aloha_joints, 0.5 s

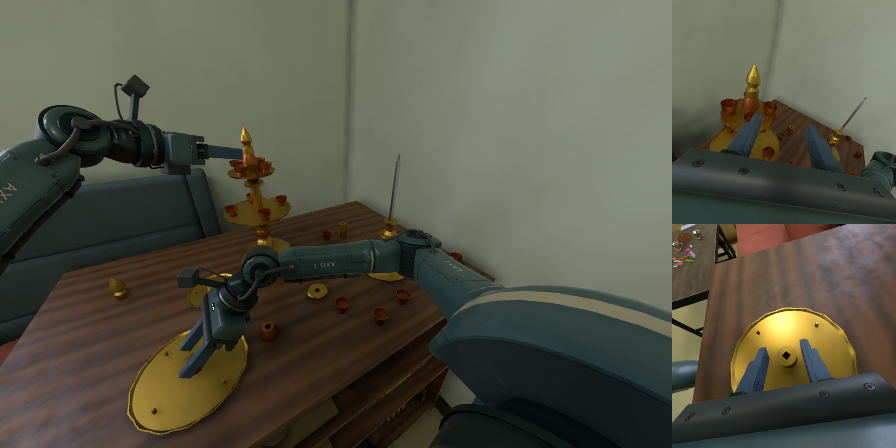R joints 67 40 -76 108 -90 50 -22, 450 -3 40, 10 72 -69, 99 -15 0, 44. L joints 88 -3 -50 53 -88 49 -26, 616 -181 348, 31 -92 -24, -95 -32 2, 60. Torso joints 264. Base. Head -39 29. Camera 100 -57 439, 68 -55 -48, -63 -78 0
[1.531, -0.058, -0.872, 0.923, -1.531, 0.854, -0.461, 0.54, 1.174, 0.704, -1.323, 1.876, -1.576, 0.873, -0.392, 0.40, 0.264, 0.000, 0.000, 0.000, -0.681, 0.499]

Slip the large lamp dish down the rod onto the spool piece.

[1.531, -0.058, -0.872, 0.923, -1.531, 0.854, -0.461, 0.54, 1.141, 0.698, -1.338, 1.859, -1.597, 0.846, -0.413, 0.40, 0.264, 0.000, 0.000, 0.000, -0.684, 0.499]
